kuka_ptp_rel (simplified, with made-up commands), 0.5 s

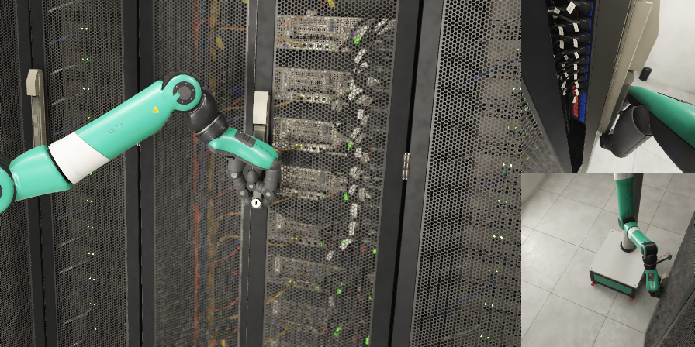R joints -41 11 110 -5 -81 36, 531 408 955, -5 32 -95, 99 16 0, 3, tips 24 40 153, 30 73 155, 9 55 80. Camera 1004 -696 1301, -38 89 -24, 92 40 4

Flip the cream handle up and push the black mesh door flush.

PTP_REL {A1 -4.04, A2 3.69, A3 -1.76, A4 -13.49, A5 -8.96, A6 -5.68}
GRIP(0.0)
SET_thumb({thumb_x 1.4, thumb_y 0.3, thumb_z 0.7})
SET_index({index_x -1.0, index_y 1.3, index_z 1.6})
